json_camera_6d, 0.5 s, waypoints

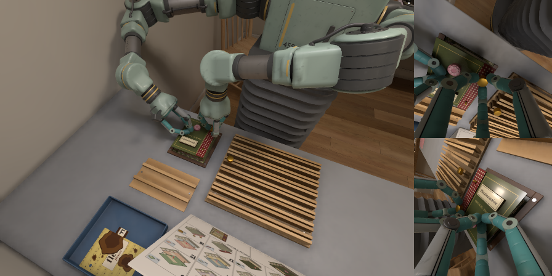R -65 -30 686, 66 65 37, -63 21 75, 0, tips 0 -11 146, 6 1 145, -7 1 145. L 22 -32 679, -2 59 81, 80 -47 37, 17, tips 0 16 147, 15 -8 147, -14 -9 146. Base. Camera 588, 2 -59 -81
{"right": {"position": [-0.065, -0.030, 0.686], "rotation": [-0.407, 0.733, -0.546, -0.627, 0.211, 0.750], "gripper": 0.000, "thumb": [0.000, -0.011, 0.146], "index": [0.006, 0.001, 0.145], "middle": [-0.007, 0.001, 0.145]}, "left": {"position": [0.022, -0.032, 0.679], "rotation": [-0.595, -0.657, 0.463, 0.803, -0.470, 0.366], "gripper": 0.017, "thumb": [0.000, 0.016, 0.147], "index": [0.015, -0.008, 0.147], "middle": [-0.014, -0.009, 0.146]}, "base": [0.000, 0.000, 0.000]}

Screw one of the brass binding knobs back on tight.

{"right": {"position": [-0.065, -0.029, 0.689], "rotation": [-0.406, 0.734, -0.544, -0.627, 0.209, 0.750], "gripper": 0.000, "thumb": [0.000, -0.007, 0.145], "index": [0.003, 0.002, 0.144], "middle": [-0.004, 0.003, 0.144]}, "left": {"position": [0.022, -0.033, 0.678], "rotation": [-0.956, 0.225, -0.189, -0.294, -0.776, 0.558], "gripper": 0.026, "thumb": [0.000, 0.021, 0.147], "index": [0.018, -0.010, 0.146], "middle": [-0.017, -0.010, 0.146]}, "base": [0.000, 0.000, 0.000]}
